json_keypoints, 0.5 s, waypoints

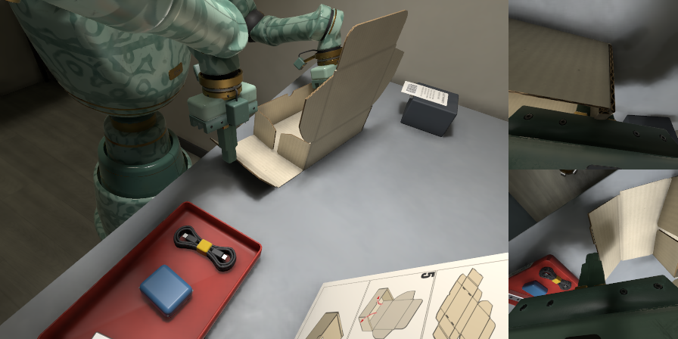R 376 -195 890, 19 -9 -98, 44 90 0, 0. L 537 148 842, 42 -20 -88, 44 90 1, 9. Base. Camera 531 -589 1263, -18 70 -69, 93 35 10
{"right": {"points": [353.9, -184.5, 1007.8, 372.0, -204.3, 890.5, 380.7, -186.3, 890.5]}, "left": {"points": [486.7, 172.4, 948.4, 543.7, 161.3, 842.4, 531.0, 135.2, 842.3]}, "base": [0.0, 0.0, 0.000]}

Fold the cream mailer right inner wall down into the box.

{"right": {"points": [337.2, -228.2, 965.2, 364.3, -221.2, 848.1, 372.1, -203.4, 852.7]}, "left": {"points": [485.7, 174.5, 935.6, 542.9, 157.7, 831.0, 534.1, 139.7, 831.0]}, "base": [0.0, -0.1, 0.000]}
